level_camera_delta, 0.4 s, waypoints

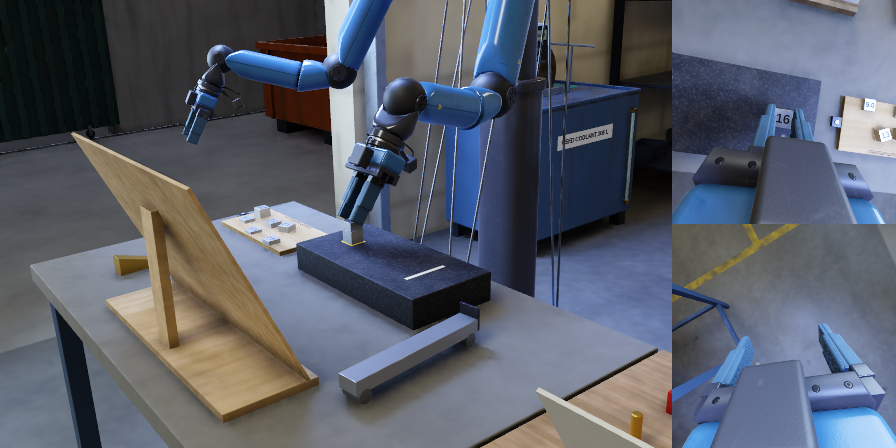R -419 390 1974, -45 88 -14, -30 0 96, 94. L 8 394 1213, -46 83 -32, -57 0 82, 25. Base. Camera 494, -2 32 95, 100 5 0

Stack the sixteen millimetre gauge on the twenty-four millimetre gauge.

R500500500 L500501500500500500515
